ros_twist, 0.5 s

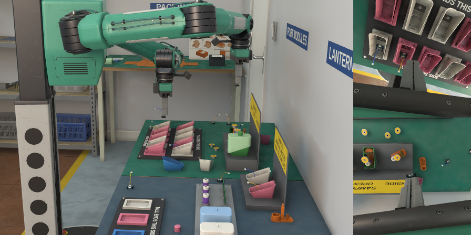R 642 -94 1048, 0 0 -100, -1 100 0, 1. L 371 -29 912, -1 0 -100, 0 -100 0, 0. Base. Camera 231 -1794 1382, 10 96 -27, 99 -10 1

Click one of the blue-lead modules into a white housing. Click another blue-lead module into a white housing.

right_twist: {linear: {x: 0.000, y: -0.002, z: 0.000}, angular: {x: 0.00, y: 0.00, z: 0.00}}
right_gripper: {position: 0.000}
left_twist: {linear: {x: -0.001, y: -0.001, z: 0.000}, angular: {x: 0.00, y: 0.00, z: 0.00}}
left_gripper: {position: 0.000}
cmd_vel: {linear: {x: -0.045, y: 0.010}, angular: {z: -0.346}}
